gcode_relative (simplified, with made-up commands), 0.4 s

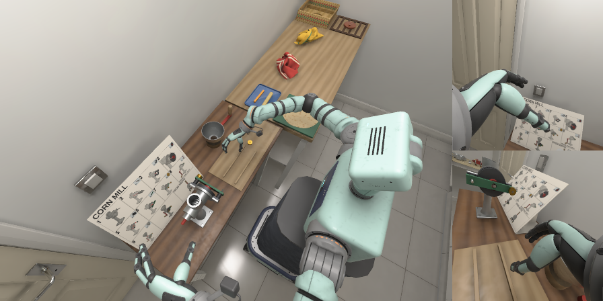R 485 -55 131, -18 38 -91, 75 65 12, 56, tips 13 5 104, 18 73 105, 4 74 106. L 369 419 515, 61 -61 -50, -77 -60 -22, 81, tips 13 10 103, 18 -89 104, 3 -89 105. Base. Camera 244 391 982, 27 -43 -86, -85 -53 0

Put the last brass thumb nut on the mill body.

T1 G91 G1 X-10.7 Y-67.9 Z-20.4 A-8.6 B-7.4 C23.6 S56.2
